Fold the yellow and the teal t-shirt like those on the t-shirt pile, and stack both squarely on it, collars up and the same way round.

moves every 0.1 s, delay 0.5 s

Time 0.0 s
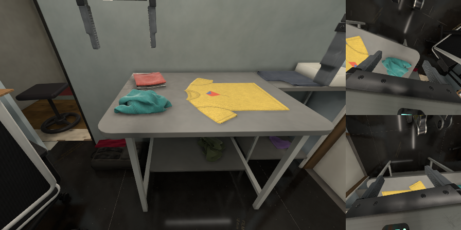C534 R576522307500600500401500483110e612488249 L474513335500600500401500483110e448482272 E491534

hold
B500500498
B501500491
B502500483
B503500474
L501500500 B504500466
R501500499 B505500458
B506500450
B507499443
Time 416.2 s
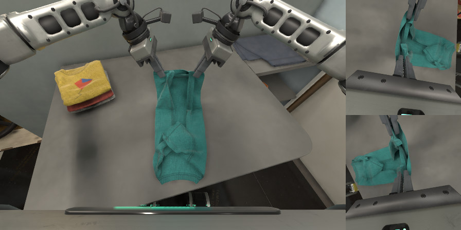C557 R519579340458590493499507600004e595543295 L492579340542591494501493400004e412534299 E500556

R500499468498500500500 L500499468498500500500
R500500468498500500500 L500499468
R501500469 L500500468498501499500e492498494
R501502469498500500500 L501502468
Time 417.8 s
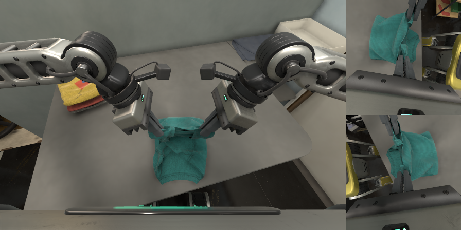C557 R520584289458590486499516599004e612547279 L493584289542590486501485401004e398538289 E500556

hold
R500504497 L500503497
R500508493499500500500 L501507493499500500500
R501512490 L501512490
R501515488499500500500 L500515488499500500500
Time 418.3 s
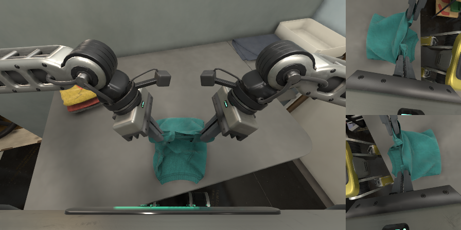C557 R520584288458590485499516599004e612547279 L493584288542590486501484401004e398539289 E500556

R500518486498499500500 L500518486498500500500
R500520486 L500520486498500500500
R501522487498500500500 L500522487498500500500e500510497
R501522489 L501522488
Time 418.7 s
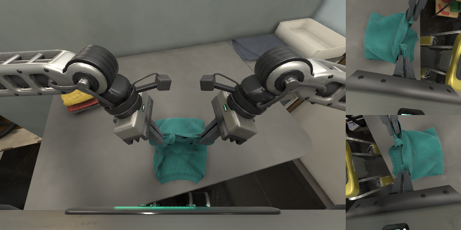C557 R520588286458589485499516599004e613549277 L493587286542590486501484401004e398540288 E500556

R500521491499500500500 L500521491499500500500
R500520493499500500500 L500519493498500500500
R500516495 L500516496
R501512498499500500500 L500512498
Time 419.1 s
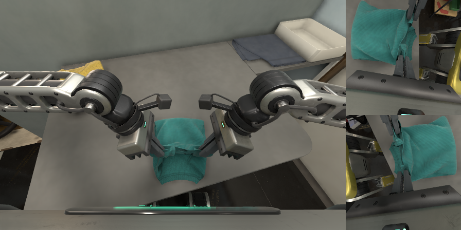C557 R521595280458589483498518598004e614552275 L493595280542589484501481402004e398544287 E500556

R500506499 L500507499
R500502500
hold
hold
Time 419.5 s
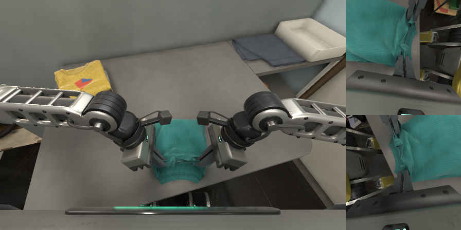C557 R521605277458589481498520598004e614556271 L493604276542589482501479402004e398550286 E500556

hold
hold
hold
hold
hold
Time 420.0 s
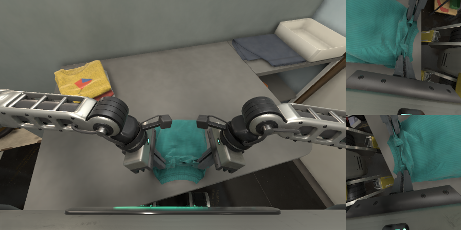C557 R521606276458589480498521598004e614557271 L493606276542589482501479402004e398551285 E500556

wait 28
R500502499 L499502499499500500500
R500504499499501500500e500498501 L499504498
R500505498498501500500 L500505498499500500500
R500504499498500500518 L500505499499500500518
R500503499499500500500 L500503499
hold
R500500500
hold
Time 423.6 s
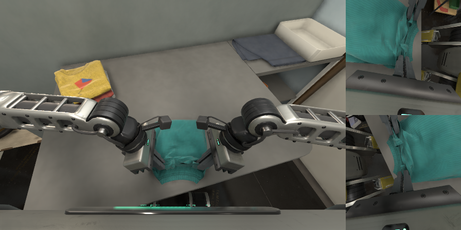C557 R521608276458588480499522598004e614556271 L493608276542589481501478402004e398551285 E500556

hold
hold
hold
hold
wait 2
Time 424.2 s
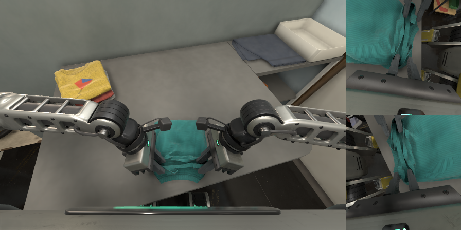C557 R521608276458588479499523597022e614557271 L493608275542588480501478403022e398552285 E500556

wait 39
L500501500
R500501498 L500501498499500500500
R500501495498500500500 L500501495498500500500
R500502493497500500500 L500502493497500500500
R500502491497500499500 L500502491496500500500
R500501490496500500500 L500501490496500500500
R500501489496500500500 L500500489496500500500
R500501489496500500500 L500500488497500500500
R500499488497500500500 L500500488497500500500
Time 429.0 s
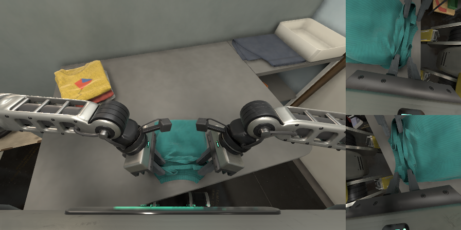C557 R521609274458588477499525597022e614557270 L493609274542588478501475403022e398552284 E500556

R500497490498500500500 L500498490
R500495492 L500495492498500500500
R500492494499500500500 L500492495
R500491496 L500490496
